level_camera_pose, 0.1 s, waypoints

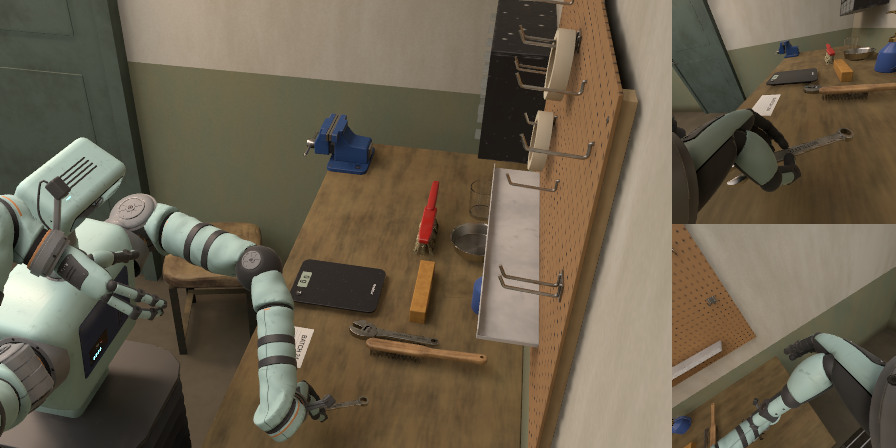R -263 649 794, 67 50 54, 50 24 -83, 81, tips 13 -10 103, 18 89 104, 3 90 105. L -29 1152 1004, 53 82 21, 34 2 -94, 4, tips 15 -26 91, 15 -47 92, 5 -37 56. Camera 1209, 0 57 82, 100 0 0
R434662449567550554550524417081t500500500i500500500m500500500 L493788501553582521534502406004t500500500i500500500m500500500

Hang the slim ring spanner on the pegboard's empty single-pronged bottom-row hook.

R434662449567550554550524416081 L499766503568572517526498403000t500493497i501506496m500500499
